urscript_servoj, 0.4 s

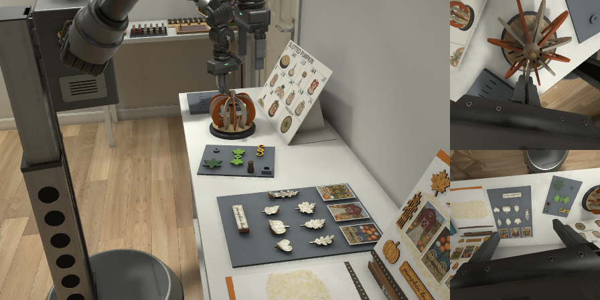R joints 150 40 -134 109 -78 40 146, 453 -357 442, 0 0 -100, 0 100 0, 110. L joints 102 20 -121 96 -63 8 -84, 538 183 148, 0 0 -100, -94 -35 0, 3. Torso joints 789. Base. Camera 81 -1386 783, 25 84 -48, 96 -29 -2
servoj([2.6216, 0.7018, -2.3323, 1.9097, -1.3583, 0.7026, 2.5509]) # right
rq_move(0) # right
servoj([1.7825, 0.3514, -2.1100, 1.6832, -1.0910, 0.1451, -1.4703]) # left
rq_move(247) # left
set_torso([0.789])
set_base([0.000, 0.000, 0.0000])

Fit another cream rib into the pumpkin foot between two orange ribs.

servoj([1.7689, 0.3483, -2.1156, 1.6738, -1.0823, 0.1362, -1.4839]) # left
rq_move(254) # left
set_base([0.000, 0.000, -0.0003])
